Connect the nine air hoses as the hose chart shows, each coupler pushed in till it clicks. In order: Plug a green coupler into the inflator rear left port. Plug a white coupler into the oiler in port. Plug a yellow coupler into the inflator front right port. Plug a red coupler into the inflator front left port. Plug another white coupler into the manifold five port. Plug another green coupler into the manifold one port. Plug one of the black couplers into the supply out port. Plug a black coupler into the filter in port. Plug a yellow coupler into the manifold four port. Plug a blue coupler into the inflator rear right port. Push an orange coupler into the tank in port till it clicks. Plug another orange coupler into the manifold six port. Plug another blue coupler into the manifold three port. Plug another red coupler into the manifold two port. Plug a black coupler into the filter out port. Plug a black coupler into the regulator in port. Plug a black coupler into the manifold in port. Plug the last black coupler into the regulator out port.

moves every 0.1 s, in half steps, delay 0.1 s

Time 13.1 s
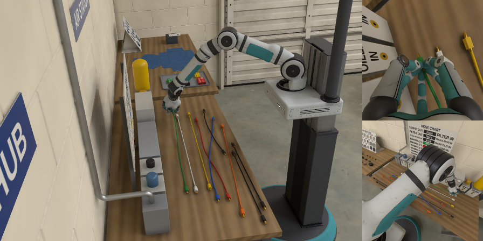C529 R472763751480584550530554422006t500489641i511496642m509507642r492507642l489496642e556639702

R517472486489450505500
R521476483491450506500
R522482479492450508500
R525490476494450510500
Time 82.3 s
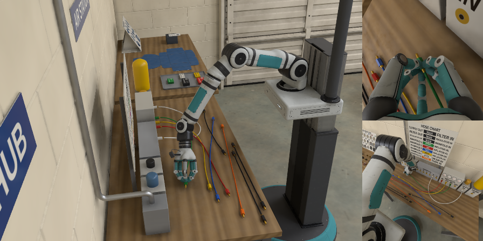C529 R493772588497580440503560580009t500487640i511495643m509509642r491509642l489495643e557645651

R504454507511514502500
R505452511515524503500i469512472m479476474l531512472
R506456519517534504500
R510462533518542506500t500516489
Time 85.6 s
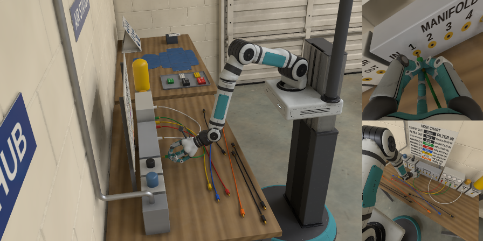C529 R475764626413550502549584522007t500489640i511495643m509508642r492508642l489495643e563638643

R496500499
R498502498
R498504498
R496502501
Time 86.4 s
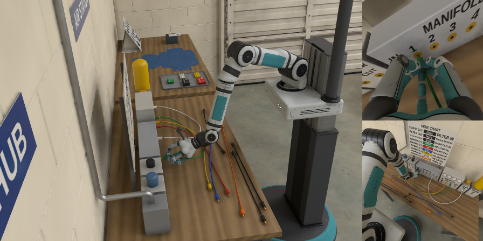C529 R472765625413550502549584522007t500489640i511495643m509508642r492508642l489495643e562641643

hold
hold
R492498500
R484498500
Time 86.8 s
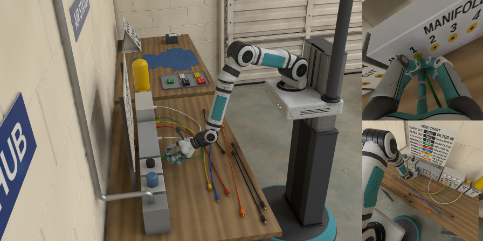C529 R471765625413550502549584522007t500489640i511495643m509508642r492508642l490495643e562641644

R481496498
R479496497
R475494498
R472494496
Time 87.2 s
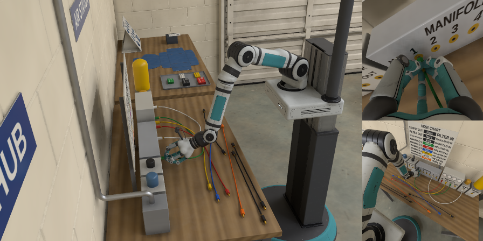C529 R470765625413550502549584522007t500490640i511496643m509508642r492508642l490496643e562641644

R474494496498500502500
R483494498
hold
hold
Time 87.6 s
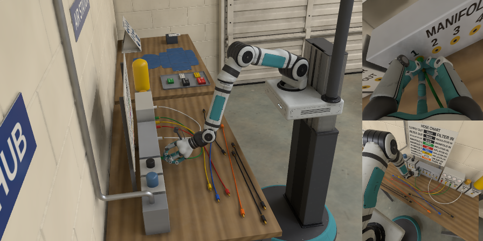C529 R469765625413550502549584522007t500490640i511496643m509508642r492508642l490496643e561642644

hold
R492494500t500513491i471510475m481478477r518478478l528510475
R503494503t500500499i487505490m491491491r508492492l512505490
R507496505t500486505i509498501m503509502r496509503l490498501
R511494504t500481506i518496503m508516504r491516505l482495503
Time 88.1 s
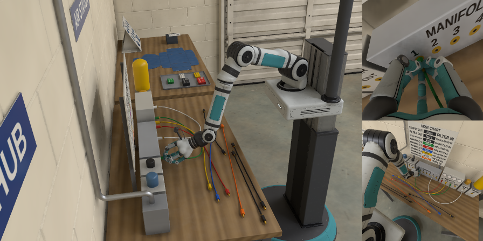C529 R469765625413550502549584522007t500489641i511495643m509508643r491508642l489496643e562641644

R526482506t500482506i520495504m509518505r490518505l480495504
R539468508t500491502i513496503m507512503r493512503l487496503
R549452507505494495500i505498501m503504501r497504501l495498501
R553440508512488489500i500499500
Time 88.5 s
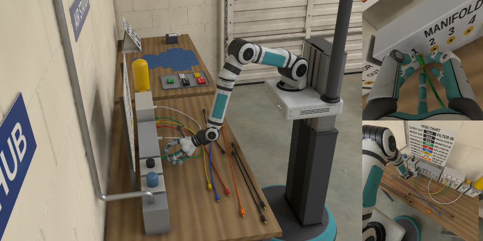C529 R474761626413549502548585522044t500470647i529491647m517524647r483524647l471491646e564637644

R557436514519478483500i499500500l501500500
R557442518524470478500
R563456523527466475500
R567472526527466473500
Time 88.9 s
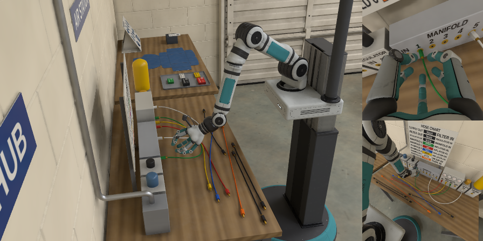C529 R486749628419559496553575540045t500470646i529490647m518525647r482525647l471490647e573619650

R569486531527466473500
R569494533527464473500
R567500534525464474500
R567504534524464472500
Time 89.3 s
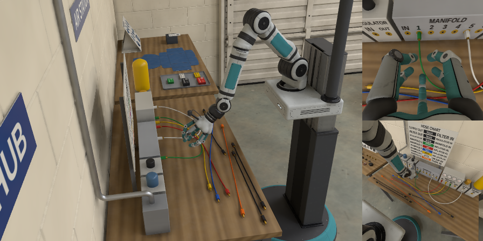C529 R501746633434574490551554567045t500470646i528490647m518525647r482524647l471491647e582608658

R568506536522462472500
R568506536520462473500
R568506536520460473500
R567506534518460473500
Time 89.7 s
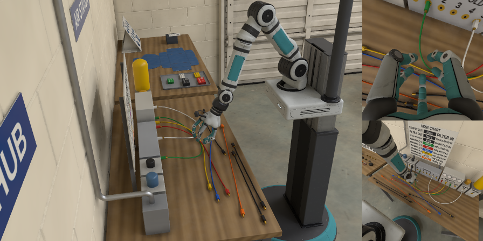C529 R516748640453587488538532587045t500470646i528490647m518525647r482524647l471491647e587602664

R568508536515460474500
R568510536512460473500
R567514534507458470500
R563520533505460470500
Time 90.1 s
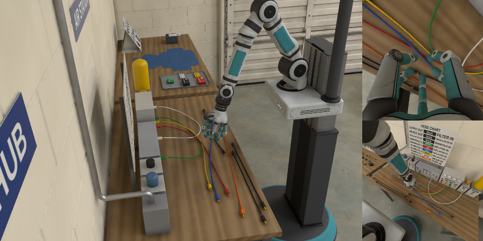C529 R531750647474596488514516598045t500470646i528490647m518525647r482524647l472491647e591599668

R551528527502466473500
R537532520500472475500
R522536514500482484500
R512536508502490491500
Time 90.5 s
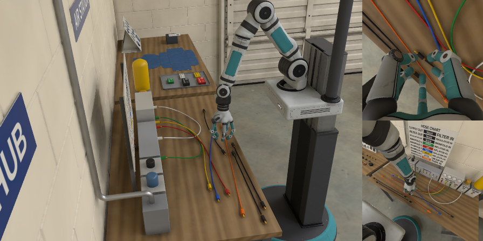C529 R542756652497599486491513599045t500470646i528490647m518525647r482524647l472491647e586601671

R505526505
R503514503
hold
R502500502
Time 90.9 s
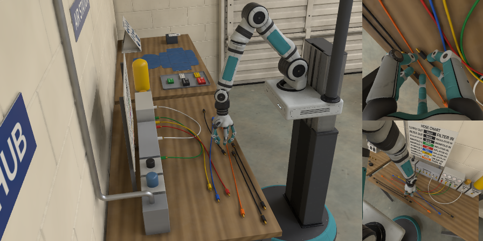C529 R544762653502599487487513598045t500470646i528490647m518525647r482524647l472491647e581605670

hold
hold
hold
R500518502498490500500
R498536500498480500500
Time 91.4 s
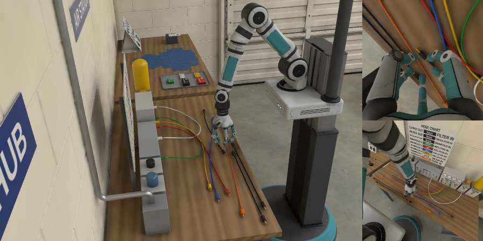C529 R544762653502599487487513598045t500470646i528490647m518525647r482524647l472491647e580606670

R496544501500478500500
R496542501500478500500
R500538502
R502532502500496502500
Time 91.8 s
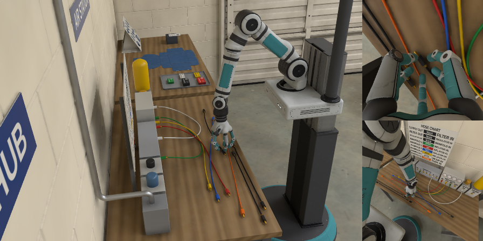C529 R543772653504599487471513595045t500470646i528490647m518525647r482524647l472491647e573612668

R500522502
R500514502t500501500i498501500m499498500r501498500l502501500
Rt500502500i495502500m497496500r503496500l505502500
R500504502500500500500t500499500m497496500r503496500l504502500
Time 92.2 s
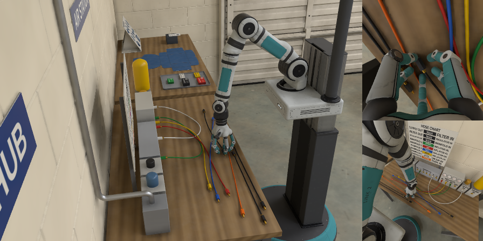C529 R543776653504599488471513595044t500469646i528491647m517524647r482524647l472491646e569616667

R500504502t500499500i495502500m497496500r503496500l500501500
Rt500503499i497501498m498497498r502497498l504501498
Rt500507498i493502496m496494496r505494496l509503496
Rt500509497i492503495m495493495r505493495l511504496
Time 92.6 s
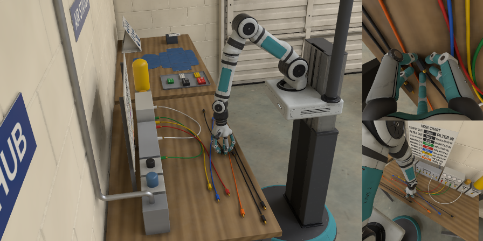C529 R543776653505599487471513595036t500470646i522493646m514519646r486519646l473491646e569617667

hold
Rl505502498
Ri498500500r502497499
R503500503498500500500t500505499m498497499
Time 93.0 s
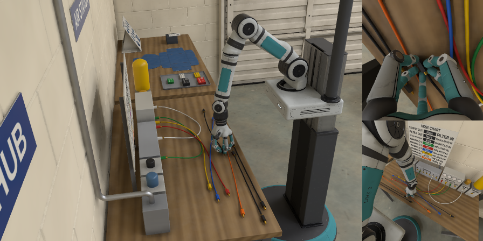C529 R543776652504599487471513595027t500474645i515495642m511515643r489515643l483495642e569617667

R504498507487500495500l501500500
R502494510475500491500m497497499r503497499
R500492508467500491500t500505498i499501499m497496498r503496498l502500500
R500490508460500489500i498501500l502501500
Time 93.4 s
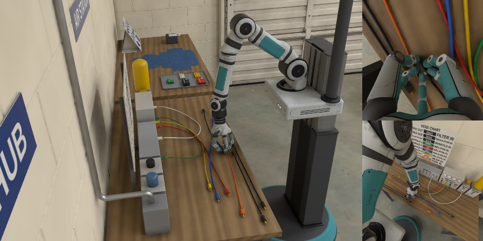C529 R543776653508597475471526592026t500475645i514495642m511515644r489515644l484495642e568617672

R498490509456500486500t500506498
R498492509458500487500m497496498r503496498
R498496509465500492500m497497499r503497499
R499498506480500494500t500502500i498501499r503497499l501500500
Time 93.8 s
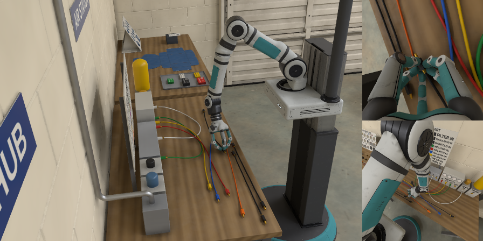C529 R542774654516584448475555580019t500480644i513496642m510512642r490512643l486495642e562623684

R503498503493500497500m497498499l502500500
R504498499t500502500m497498499r504497499
Ri497501499m497497498r504497498l502501499
Rt500502499l502501499
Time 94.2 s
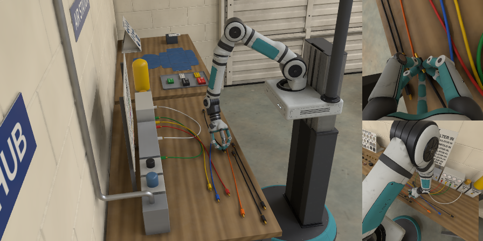C529 R543774654518580443476559577017t500481644i513496642m510511643r490511644l487495642e561626688

Rm496497498r504497498l502501499
Ri497501499
R502500500
Rt500501500
Rl502501499
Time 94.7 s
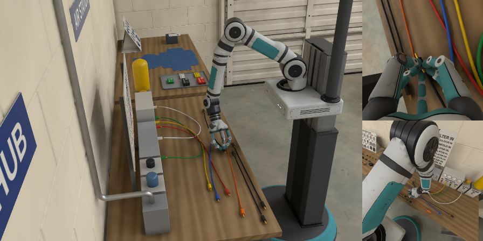C529 R543774654518580443476559577015t500482643i512496643m510511643r490511644l487496642e561626687

hold
Rt500501500r505497498
Rt500507497i488504493m491490493r510490492l511504494
R502494502t500517490i477508482m483480482r517480481l523508484
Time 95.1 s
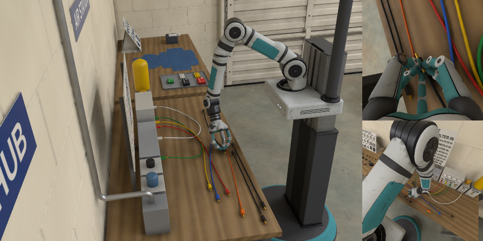C529 R543774654518580443476559577015t500483643i512495643m510511643r490511644l487496642e561626687

R502488502t500522485i470511473m479474473r521474472l529510475
R502480502i470511473r522475472l529510474
R502468500502504500500r522476473
R501452496504508501500
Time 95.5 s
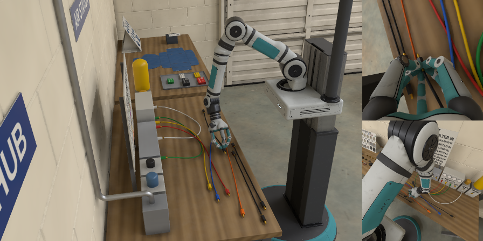C529 R543772654518580443476559577007t500489641i510496642m509507642r491507642l489496642e562624687

R501442479509512502500i470511473
R504438454515516503500
R505446425519516504500
R503464399522518505500
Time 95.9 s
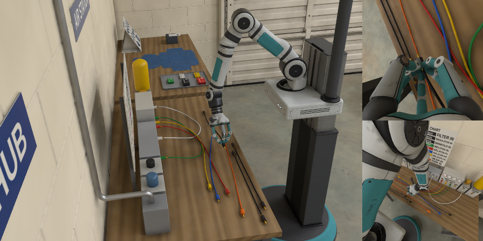C529 R543761649512584448482554583006t500489641i510496642m509507642r491507642l489496642e571612682

R504480384520518506500
R505488380516520507500
R506492382512524508500
R506492382508526508500
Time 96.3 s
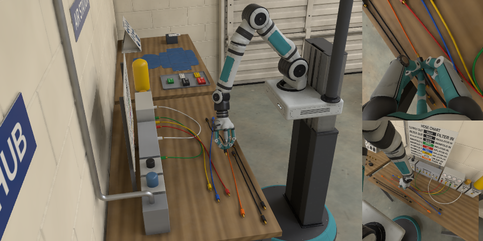C529 R543756625502592460493540591006t500489641i510496642m509507642r491507642l489496642e582606664

R506492382507528511500
R506494382503530512500
R502494383498532511500
R493494382494536512500
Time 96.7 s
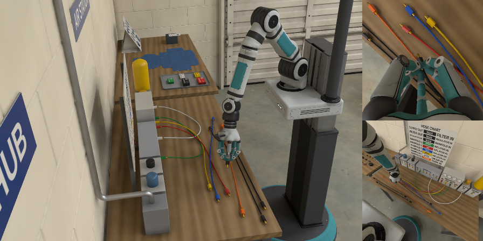C529 R543755603490593466507535594006t500489641i510496642m509507642r491507642l489496642e589606649

R489494400492534512500
R490494439494524508500
R488494468495514503500
R489494478495510503500
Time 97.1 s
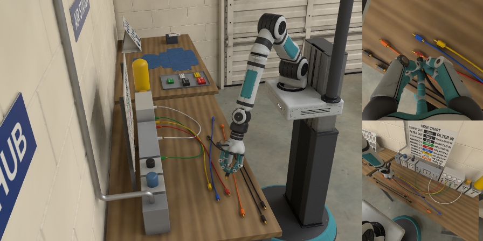C529 R542755579474591468528539588006t500489641i510496642m509507642r491507642l489496642e593610638

R491496479497510503500
R493498479497510503500
R493498477495510503500
R493498477495510505500
